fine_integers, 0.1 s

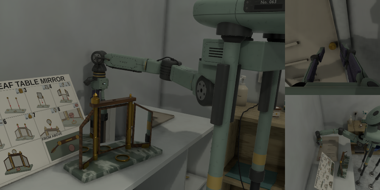R 870 61 63, 0 0 -100, 100 2 0, 47. Base. Camera -332 839 428, 73 -65 -21, -66 -75 5
86991,6068,6269,-21952,-22453,55,4678,0,0,0

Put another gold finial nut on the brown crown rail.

87005,6008,4474,-22051,-22358,61,4681,3,-1,0
